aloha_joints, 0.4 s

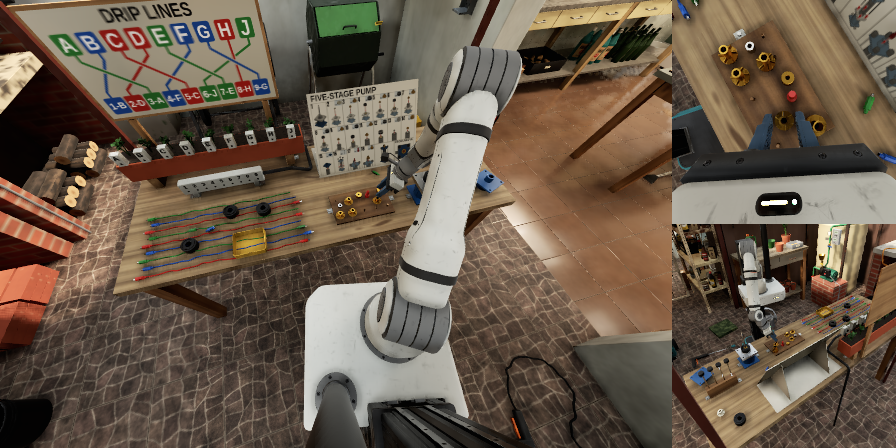R joints 18 46 107 46 39 45, 571 -62 81, 10 45 -89, 97 -23 0, 32. Torso joints 532. Base. Camera -8 146 788, 52 -3 -85, -5 -100 0
[0.321, 0.802, 1.873, 0.806, 0.685, 0.792, 0.29, 0.532, 0.000, 0.000, 0.000]

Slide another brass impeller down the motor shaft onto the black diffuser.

[0.317, 0.810, 1.866, 0.800, 0.690, 0.784, 0.29, 0.532, 0.000, 0.000, 0.000]
